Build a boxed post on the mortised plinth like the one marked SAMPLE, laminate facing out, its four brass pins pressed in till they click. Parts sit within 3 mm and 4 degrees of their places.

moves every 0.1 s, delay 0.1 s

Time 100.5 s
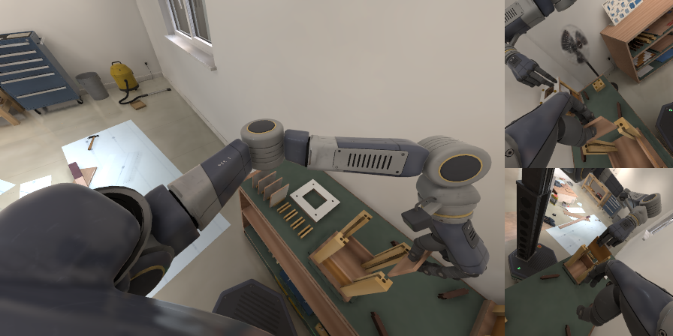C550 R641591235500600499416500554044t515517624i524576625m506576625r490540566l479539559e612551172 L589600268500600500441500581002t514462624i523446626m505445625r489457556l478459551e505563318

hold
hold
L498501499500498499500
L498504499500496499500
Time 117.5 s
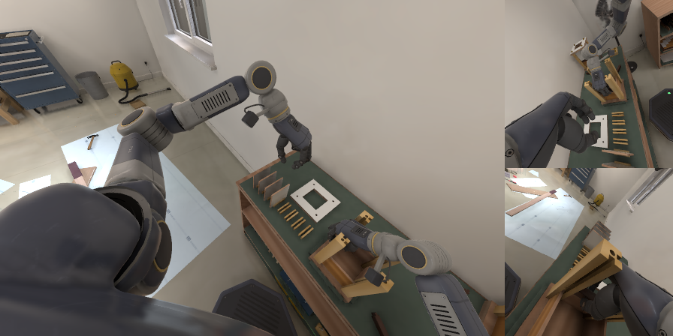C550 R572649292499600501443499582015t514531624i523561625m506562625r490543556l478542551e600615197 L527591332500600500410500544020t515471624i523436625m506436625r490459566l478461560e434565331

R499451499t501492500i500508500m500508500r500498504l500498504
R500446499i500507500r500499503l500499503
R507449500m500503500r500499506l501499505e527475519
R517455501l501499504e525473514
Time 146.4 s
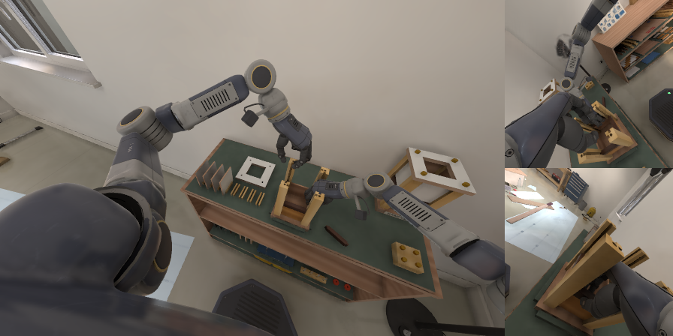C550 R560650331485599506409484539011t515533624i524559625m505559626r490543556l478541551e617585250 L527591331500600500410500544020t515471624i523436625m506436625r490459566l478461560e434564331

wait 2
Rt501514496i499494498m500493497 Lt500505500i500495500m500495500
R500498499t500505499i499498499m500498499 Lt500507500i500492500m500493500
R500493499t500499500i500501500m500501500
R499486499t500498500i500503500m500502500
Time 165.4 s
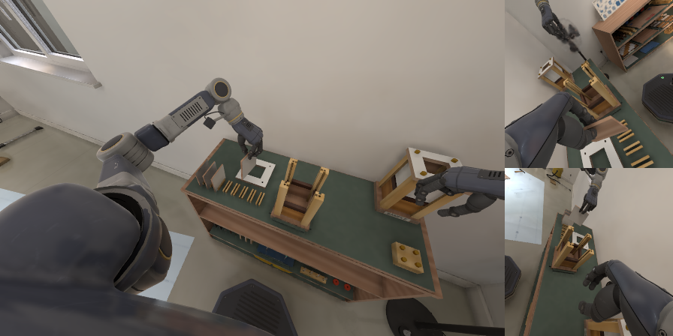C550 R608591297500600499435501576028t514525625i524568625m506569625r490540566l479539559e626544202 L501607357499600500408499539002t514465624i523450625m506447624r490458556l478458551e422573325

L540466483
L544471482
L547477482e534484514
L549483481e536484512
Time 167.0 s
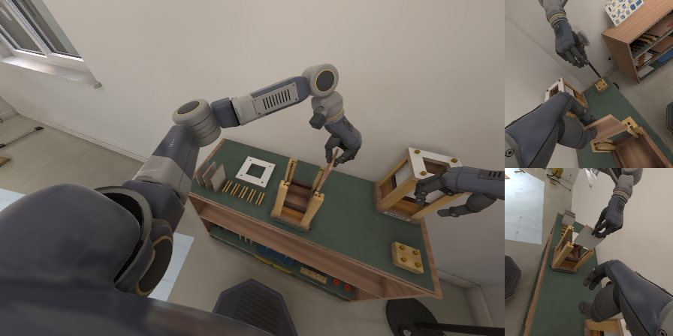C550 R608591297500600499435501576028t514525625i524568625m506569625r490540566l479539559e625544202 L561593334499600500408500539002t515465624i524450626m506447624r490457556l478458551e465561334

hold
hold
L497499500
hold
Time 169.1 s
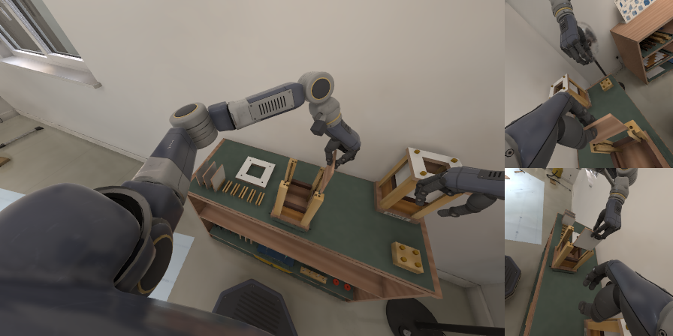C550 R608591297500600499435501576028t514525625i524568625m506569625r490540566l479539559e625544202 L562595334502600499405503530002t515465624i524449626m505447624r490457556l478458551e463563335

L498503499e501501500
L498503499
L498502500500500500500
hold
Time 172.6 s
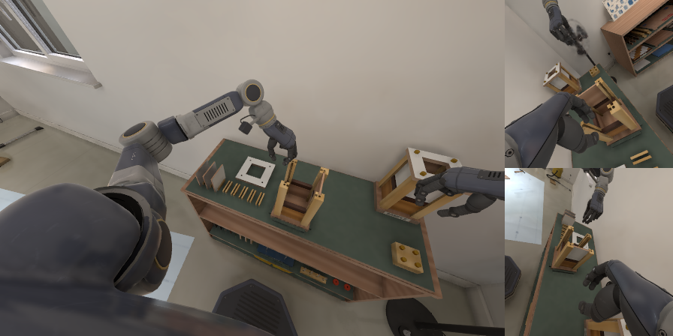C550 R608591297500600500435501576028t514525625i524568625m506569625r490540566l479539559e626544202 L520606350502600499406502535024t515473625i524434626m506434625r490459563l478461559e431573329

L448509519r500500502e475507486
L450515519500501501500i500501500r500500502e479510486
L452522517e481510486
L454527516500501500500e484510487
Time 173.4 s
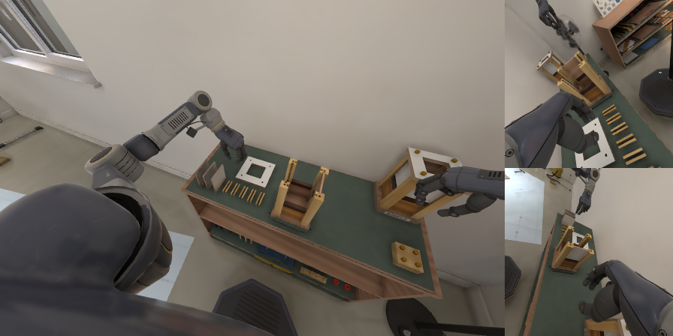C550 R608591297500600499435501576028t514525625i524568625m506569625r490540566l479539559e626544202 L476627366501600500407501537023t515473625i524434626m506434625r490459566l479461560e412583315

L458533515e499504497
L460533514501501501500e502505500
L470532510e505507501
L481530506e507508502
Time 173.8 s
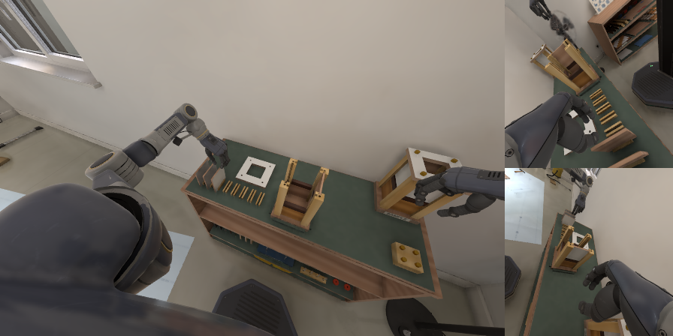C550 R608591297500600499435501576028t514525625i524568625m506569625r490540566l479539559e626544202 L460641372501600500407501538023t515473625i524434626m506434625r490459566l479461560e412585314

L491524503
L497516501
L499507499
hold
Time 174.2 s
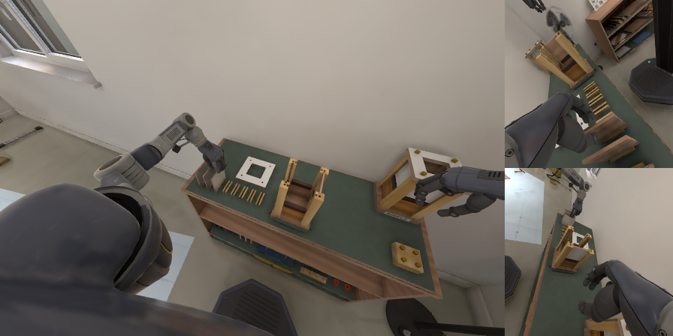C550 R608591297500600499435501576028t514525625i524568625m506569625r490540566l479539559e626544202 L456650373500600500408500538023t515473625i524434626m506434625r490459566l479461560e415588314

L500499499
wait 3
L501499499
hold
L501499498
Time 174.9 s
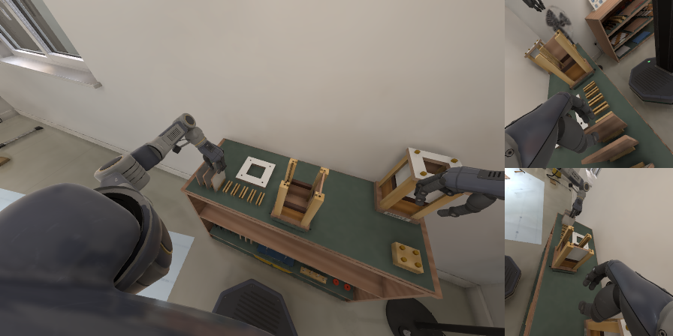C550 R608591297500600499435501576028t514525625i524568625m506569625r490540566l479539559e626544202 L457650373500600500408500538023t515473625i524434626m506434625r490459566l479461560e415588314

hold
hold
hold
L500507500500501500500t500494500i500506500m500505500
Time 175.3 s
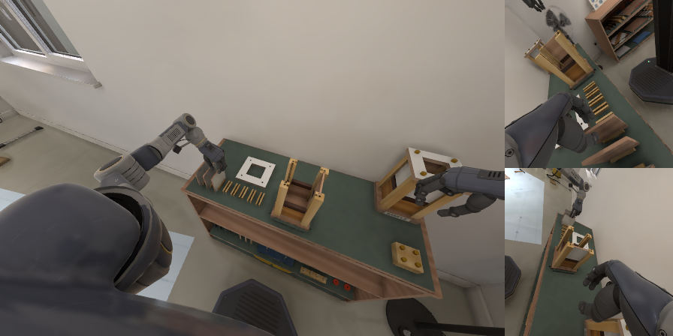C550 R608591297500600499435501576028t514525625i524568625m506569625r490540566l479539559e626544202 L457650373500600500408500538023t515473625i524434626m506434625r490459566l479461560e415588314

L500514500
L500515499t500494500i500507500m500505500
L499512499t500494500i500507500m500505500
L499507498t500495500i500507500m500505500
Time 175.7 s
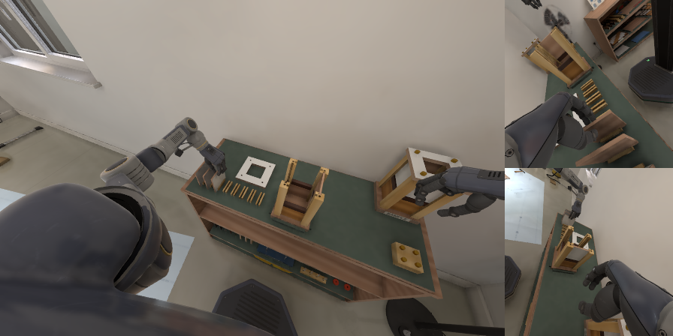C550 R608591297500600499435501576028t514525625i524568625m506569625r490540566l479539559e626544202 L457656373500600500408500539012t515467625i524441626m506439625r490459566l479461560e417590315

Lt500495500i500507500m500505500
Lt500498500i500503499m500505500
L500499499t500499499m500505500
Lt501495499i499505499m500501500
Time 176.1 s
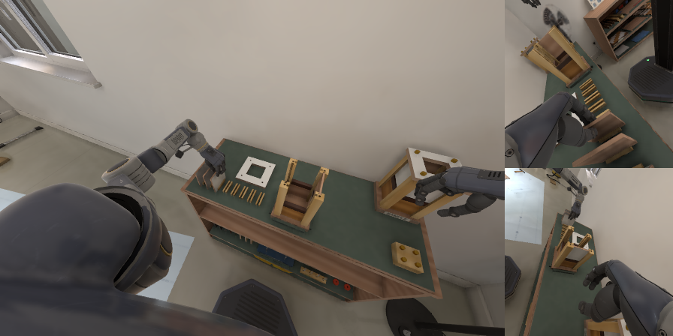C550 R608591297500600499435501576028t514525625i524568625m506569625r490540566l479539559e626544202 L457657373500600500408500539004t515465625i524446626m507445626r490459566l479461560e417591315

Lt501488496i499508498m499502498r500500499l500500499
Lt502482494i498510497m499505497r500500497l500500497
Lt502479492i497512495m499508495l501500497
Li497510496m500506497r500500497
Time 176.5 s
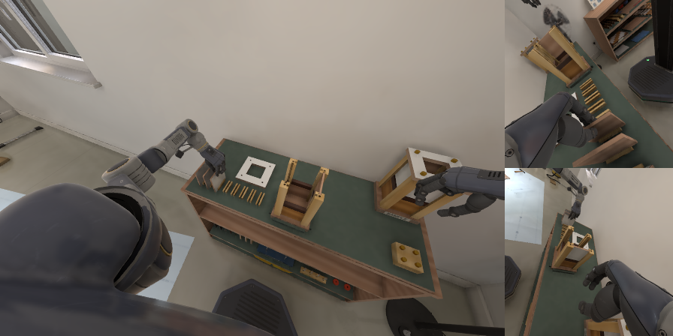C550 R608591297500600499435501576028t514525625i524568625m506569625r490540566l479539559e626544202 L457657373500600500408500539002t515464625i525448626m506447625r490460563l479461558e417591315

L499498499r500500497l501499497
L500493499m500504498
L501485499500500500500r499500497
L505475497500497500500r499500497l500500498e491490499
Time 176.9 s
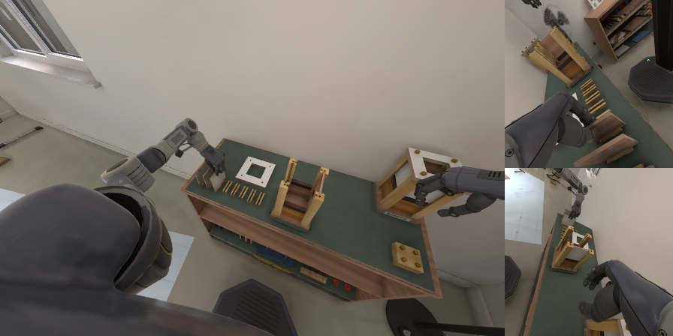C550 R608591297500600499435501576028t514525625i524568625m506569625r490540566l479539559e626544202 L457654373500600500408500539002t515464625i525448626m506447624r490460560l479460555e416590314

L512466495500493500500
L522460492500488500500i498507497m499507496r500499497l500500498
L530456490500483500500
L533455489500481500500e487491493
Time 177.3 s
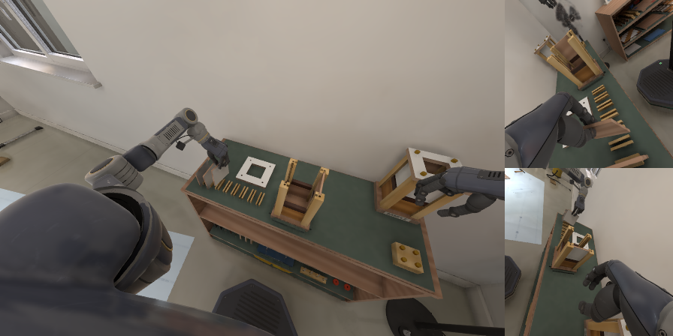C550 R608591297500600499435501576028t514525625i524568625m506569625r490540566l479539559e626544202 L464640371500600500403499525001t512464625i524450625m506445625r490459557l479460553e411587312

L534455489500480499500t506479493m499508496r500499499l500499499e490488497
L535456489499480499500e493485500
L534455489499480500500e497482505
L534455489500481500500r500498499l500499499e500480508
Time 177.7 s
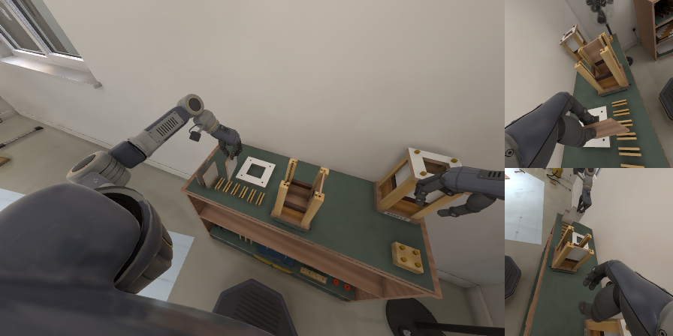C550 R608591297500600499435501576028t514525625i524568625m506569625r490540566l479539559e626544202 L482617367499600500400499492001t513464625i524450625m506445625r490458556l478459552e406580311

L534455489500481499500e502476510
L534455489500480499500e505469513
L535456489500480499500e509466515
L538459488500479499500
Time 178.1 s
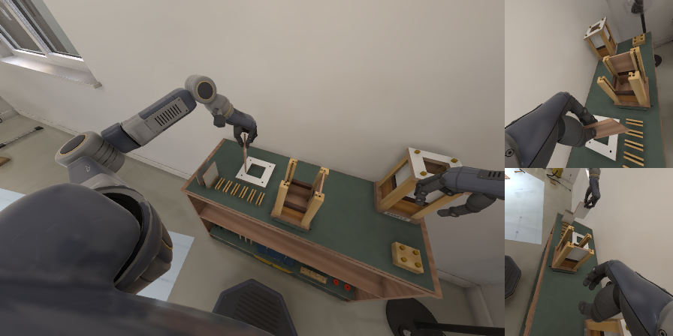C550 R608591297500600499435501576028t514525625i524568625m506569625r490540566l479539559e626544202 L495600363500600501406500466001t513464625i524450625m506445625r490457556l478458551e407570314

L542464489499478500500t507479492
L547472489499478500500
L551480490500477499500e543463522
L554490491500478499500e550466520
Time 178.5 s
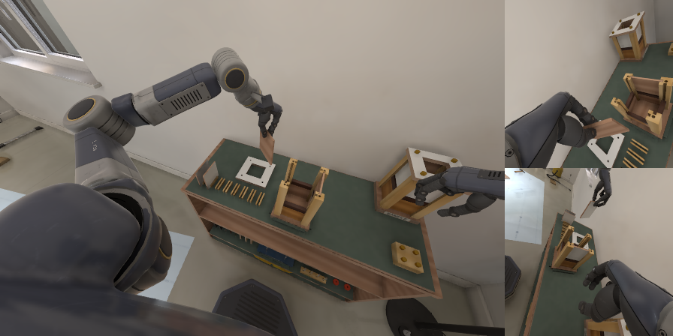C550 R608591297500600499435501576028t514525625i524568625m506569625r490540566l479539559e626544202 L515586359500600500422499438001t513464625i524450625m506445625r490457556l478458551e418554323

L555498492500479499500
L555504493500479500500
L553508493501480500500
L545511493501483499500e558495504
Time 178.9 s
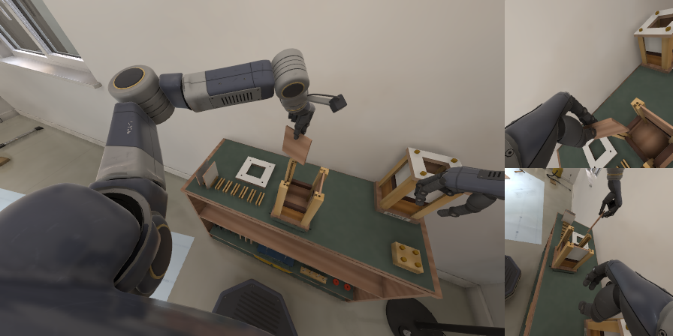C550 R608591297500600499435501576028t514525625i524568625m506569625r490540566l479539559e626544202 L540586356499600499446499416001t513464625i524450625m506445625r490457556l478458551e443543332

L535512495500487499500e545499500
L519513497500492499500
L506513498
L499507500t508478492i497507497
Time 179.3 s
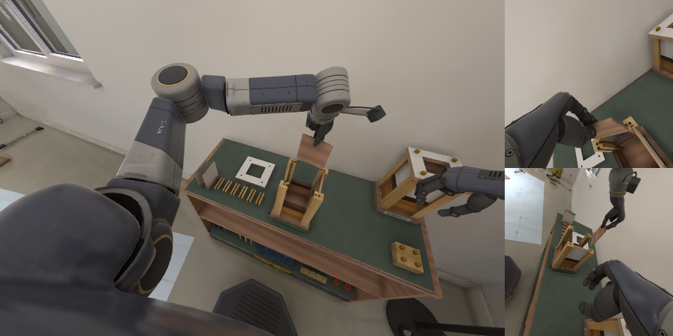C550 R608591297500600500435501576028t514525625i524568625m506569625r490540566l479539559e625544202 L553592355500600500461500408001t513464625i524450625m506445625r490457556l478458551e463543333

L498502499
L498500499
hold
hold
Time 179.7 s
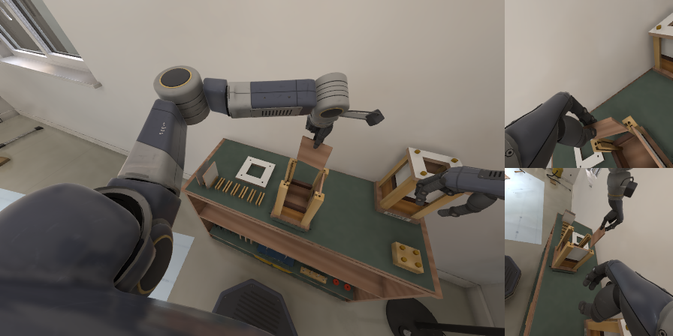C550 R608591297500600500435501576028t514525625i524568625m506569625r490540566l479539559e625544202 L553593354500600500461500408001t513464625i524450625m505445625r490457556l478458551e463543333

hold
L497499499
L496499500
hold
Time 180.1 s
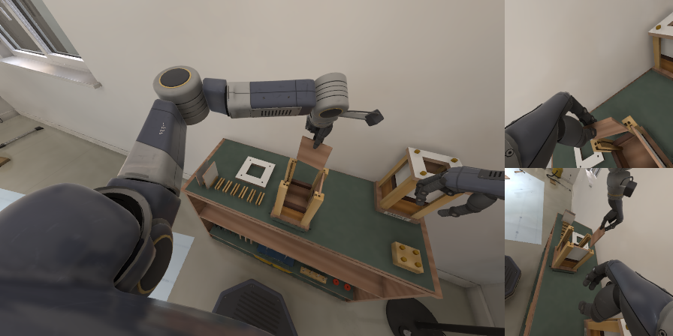C550 R608591297500600499435501576028t514525625i524568625m506569625r490540566l479539559e625544202 L553593354500600500460500408001t513464625i524450625m505445625r490457556l478458551e463543333

hold
L499499499
hold
L499499499500498500500
L499499499500496500500
L499500500500494500500
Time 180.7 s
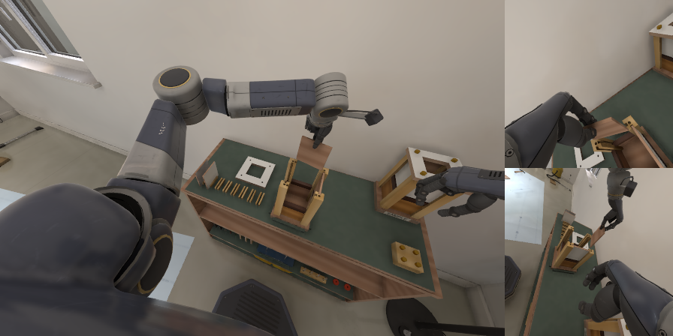C550 R608591297500600499435501576028t514525625i524568625m506569625r490540566l479539559e625544202 L553593354500600500462500407001t513464625i524450625m505445625r490457556l478458551e463543333

L500501500500491501500
L500501500500490501500
L500500500501490500500
L499500500501491500500
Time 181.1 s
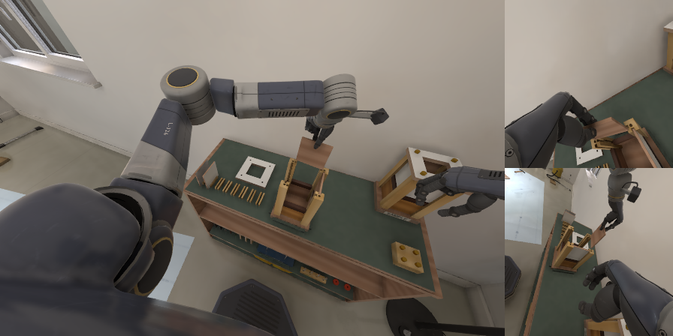C550 R608591297500600499435501576028t514525625i524568625m506569625r490540566l479539559e625544202 L553593355499600500475500403001t513464625i524450625m505445625r490457556l478458551e468543332

L499500500500493501500
L499500500500495501500e507497498
L499500499500498500500
hold
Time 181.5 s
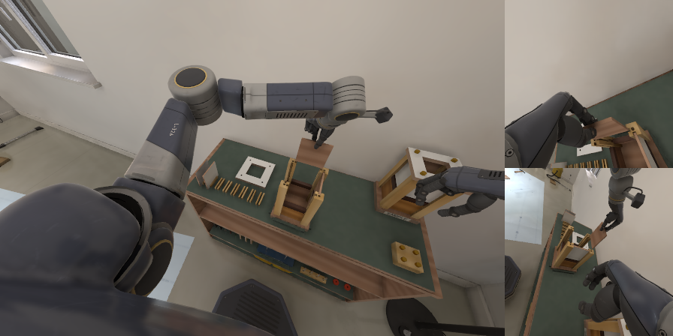C550 R608591297500600499435501576028t514525625i524568625m506569625r490540566l479539559e625544202 L554594355498600500485500401001t513464625i524450626m505445625r490457556l478458551e471542332

hold
hold
L498500500
L498503500500501500500
L498505500
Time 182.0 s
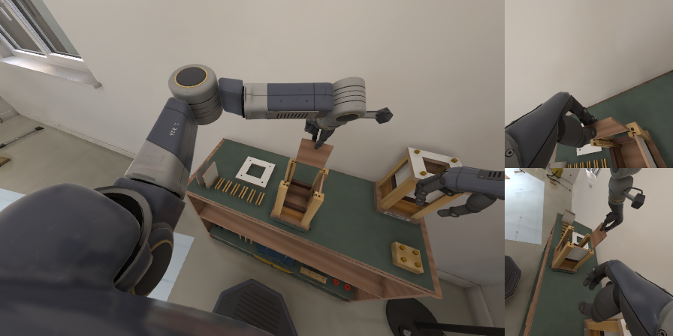C550 R608591297500600500435501576028t514525625i524568625m506569625r490540566l479539559e625544202 L554595355498600500484500401001t513464625i524450626m505445625r490457556l478458551e471542332

L498505499
L498504499t509477491i498507497m500508496
L498504499
L498503499
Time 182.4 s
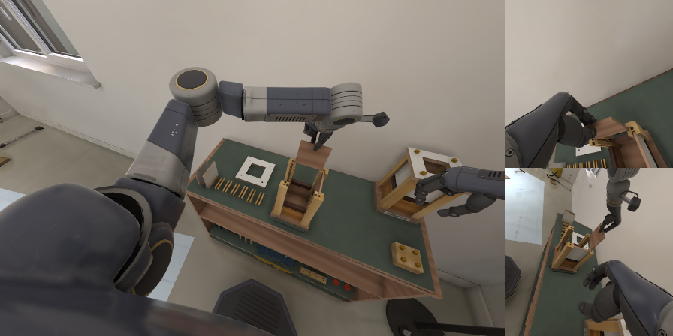C550 R608591297500600499435501576028t514525625i524568625m506569625r490540566l479539559e625544202 L554597355498600500483500401001t514464625i524450626m506445625r490457556l478458551e470543332

hold
hold
L499506499
L499513499500501499500
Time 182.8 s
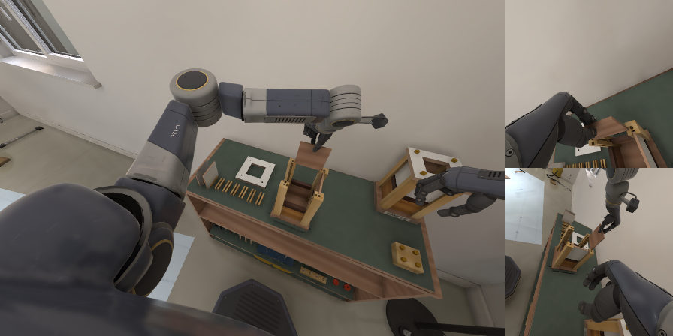C550 R608591297500600500435501576028t514525625i524568625m506569625r490540566l479539559e625544202 L554599355498600500484500401001t514464625i524450626m506445625r490457556l478458551e470545333

L499523499
L498531500e501514502
L498536500e501517502
L499537499e504517501
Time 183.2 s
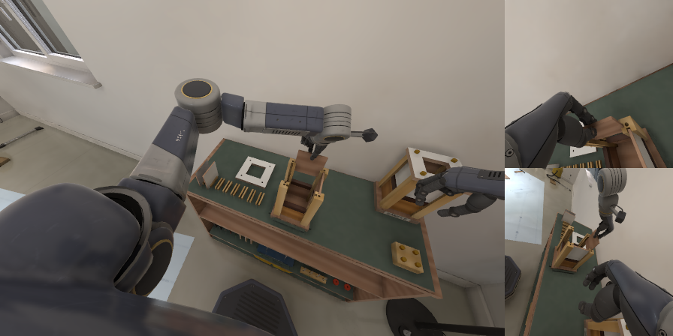C550 R608591297500600500435501576028t514525625i524568625m506569625r490540566l479539559e625544202 L554610355499600500483500402001t514464625i524450626m506445625r490457556l478458551e470549333

L499532499
L499524499500501500500
L498515499
L498509500
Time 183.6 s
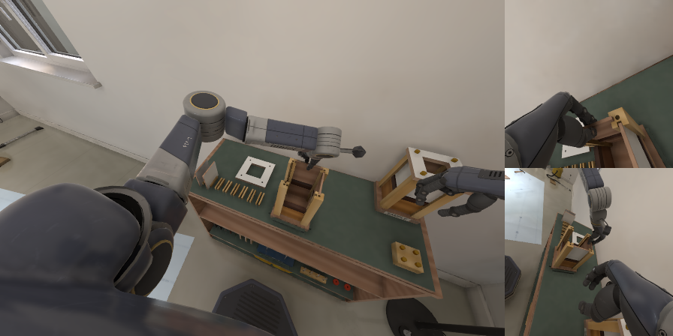C550 R608591297500600500435501576028t514525625i524568625m506569625r490540566l479539559e625544202 L554623355499600500482499402001t514464625i524450626m506445625r490457556l478458551e471557334

L498504500
hold
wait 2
Lt504488496i499503499m500504498
L498498500t501500500i500499500m500501500
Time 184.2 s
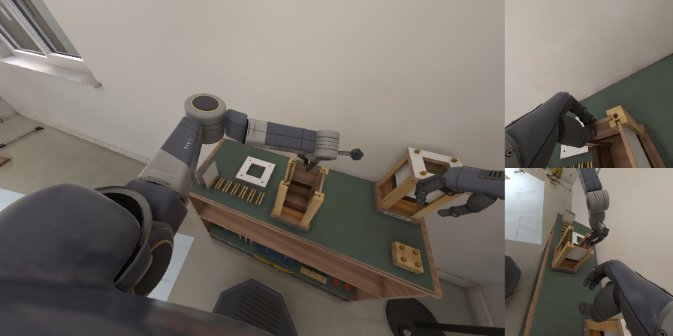C550 R608591297500600500435501576028t514525625i524568625m506569625r490540566l479539559e625544202 L554624355499600500482500402001t514464625i524450626m506445625r490457556l478458551e471557334

L498493499t500502500i500498501m500498500
L497487500500499500500t500502500i500497501m500497500
L488480502500496500500t501502500i500495501m500496500
L476476504500492499500t501506499i500488500m500492500r500501502l500501501e483485502
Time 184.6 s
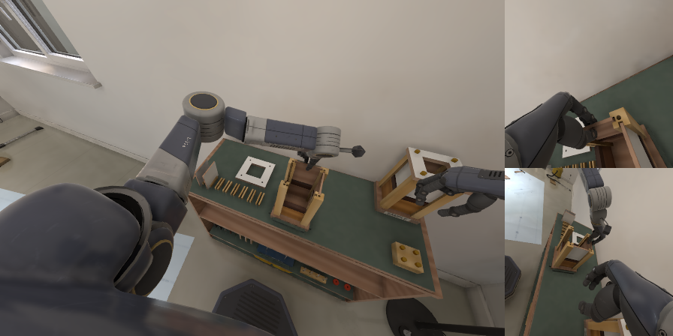C550 R608591297500600499435501576028t514525625i524568625m506569625r490540566l479539559e625544202 L553620355499600500483499401007t514467625i524448626m506443625r490457556l478458551e471556334

L461478508500488499500t501507499i500488499m500491500r500504504l501503503e475483502
L451483511500485500500t501504499i500488499m500494500r500501505l501502505e468489502
L447485512500483500500i500493499r500501503e466490500
L447485512500483500500r500500506e466489498
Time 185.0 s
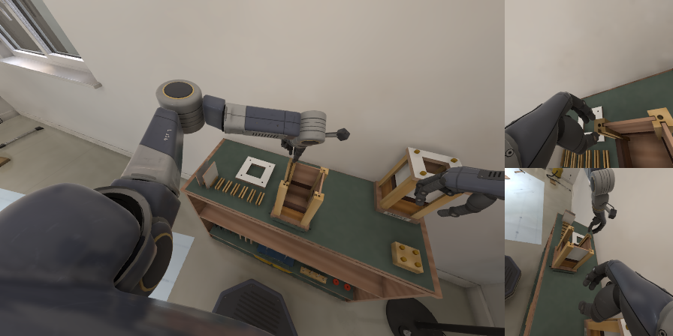C550 R608591297500600500435501576028t514525625i524568625m506569625r490540566l479539559e625544202 L535612359500600500503500400023t515473624i523435626m506435625r490459560l479461554e460550335

L448486512500483500500l500499503e466493497
L448488511499483500500r500501505e467494495
L447493511499482500500l500500503e468494493
L446497512500482501500i500501500e469497492
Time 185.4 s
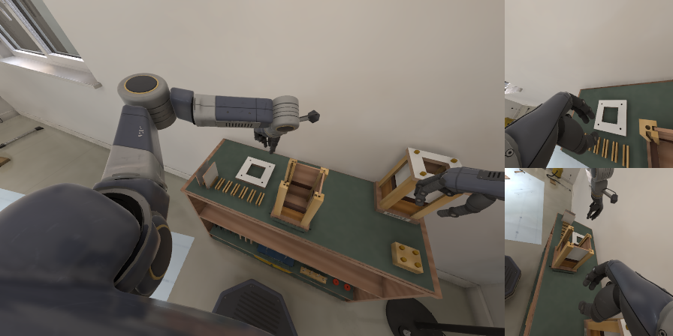C550 R608592297500600499435501576028t514525625i524568625m506569625r490540566l479539559e626544202 L512606365501600499529499404023t515473624i523434625m506435625r490460565l478460558e444546333

L446503513500483501500e469500491
L447508512500483500500e469503490
L448514511500483500500e474508491
L450518511500483500500e476509491
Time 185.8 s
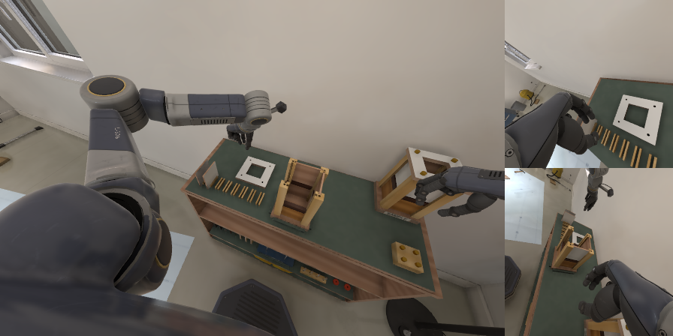C550 R608591297500600500435501576028t514525625i524568625m506569625r490540566l479539559e626544202 L489609370501600499554499416023t515472624i523435625m506435625r490460566l478461559e429546328

L452523511500484500500e478512491
L454527511501485501500e482513492
L455530510501486501500e483517492
L456530509500486500500e485516492
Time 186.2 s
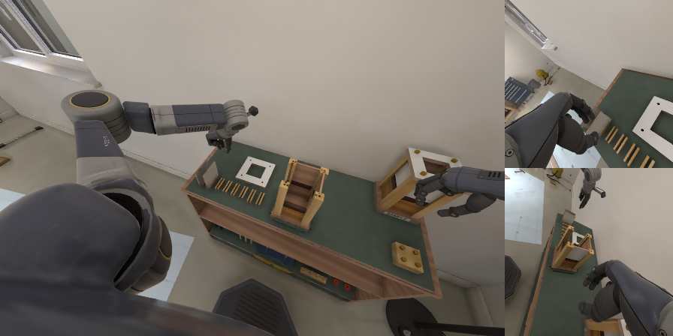C550 R608591297500600499435501576028t514525625i524568625m506569625r490540566l479539559e626544202 L468620375500600500573500431023t515472624i523435625m506435625r490460566l478461559e419551324

L456531509500485500500e488515493
L457530510501486500500
L457530509501486500500
L460531508500487500500
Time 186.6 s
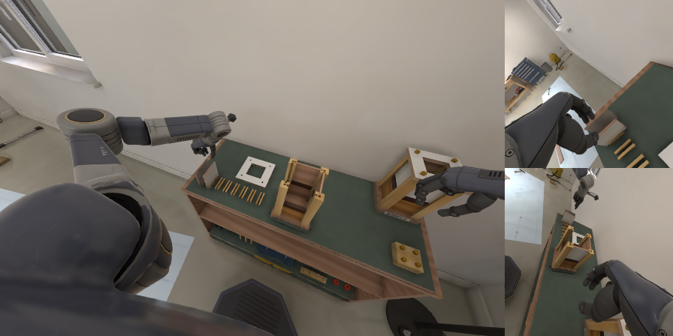C550 R608591297500600500435501576028t514525625i524568625m506569625r490540566l479539559e626544202 L448634379501600500586499449023t515472624i523435625m506435625r490460566l478461559e412558320

L470530506500490500500e499516498
L480529503500493500500e503514501
L491522501
L497514500
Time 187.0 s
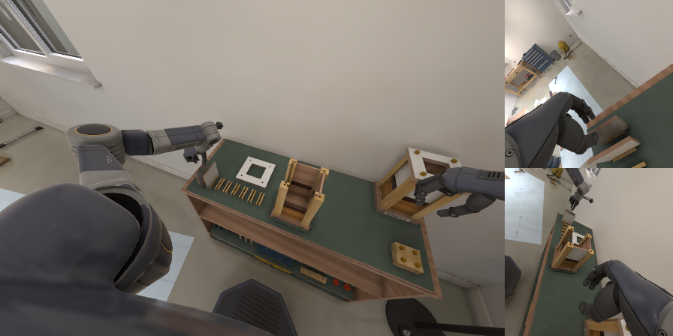C550 R608592297500600499435501576028t514525625i524568625m506569625r490540566l479539559e626544202 L436648382501600499592499461023t515472624i523435625m506435625r490460566l478461559e411567318

L499506499501500501500
L500502499
hold
hold
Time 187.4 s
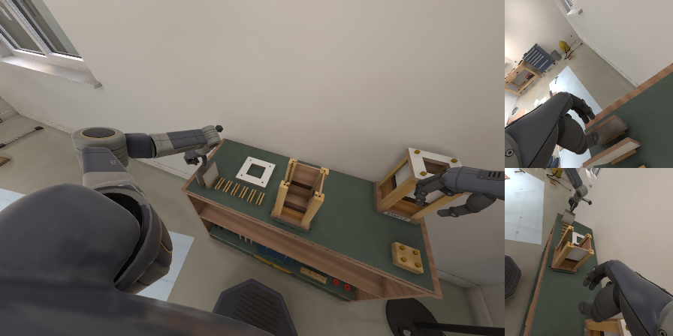C550 R608591297500600499435501576028t514525625i524568625m506569625r490540566l479539559e626544202 L436650382500600500592500461023t515472624i523435625m506435625r490460566l478461559e411569318

hold
hold
L500499499
L501499499
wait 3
L500507498t500496501i500505500m500504501
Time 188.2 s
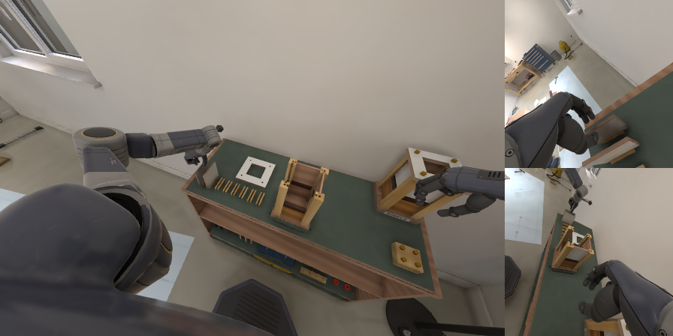C550 R608591297500600499435501576028t514525625i524568625m506569625r490540566l479539559e626544202 L437650382500600500592500461023t515472624i523435625m506435625r490460566l478461559e412569318

L501515498
L501516498t500496500i500505500m500504500
L500513499t500494500i500506500m500506500
L499507499t500494500i500505500m500506500
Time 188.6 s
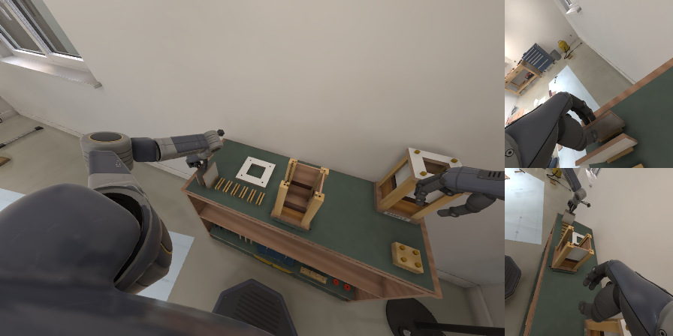C550 R608591297500600499435501576028t514525625i524568625m506569625r490540566l479539559e626544202 L437656382500600500592500461014t515469625i523440626m506439625r490460566l478461559e413572319

Lt500495500i500506500m500505500
Lt500494500i500506500m500506500
Lt500498500i500506500m500506500
Lt500496499i500503499m500502499
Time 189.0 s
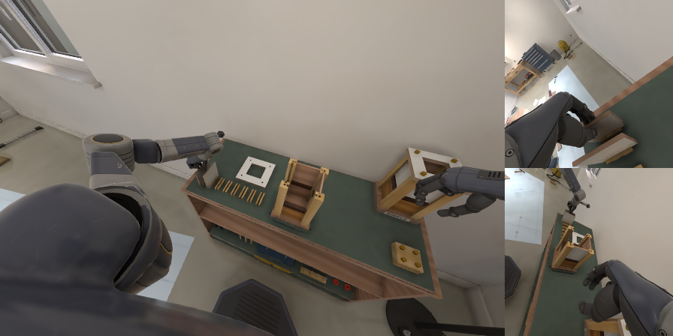C550 R608591297500600499435501576028t514525625i524568625m506569625r490540566l479539559e626544202 L437657382500600500592500461004t515464625i524445626m506445626r490460566l478461559e413573319

L500500499t501489496i499505497m500503497r500500498l501500499
Lt502481493i498507496m499505496r500500497l501500497
Lt502479492i498508496m499506496
Li497510496m499508497r500500497
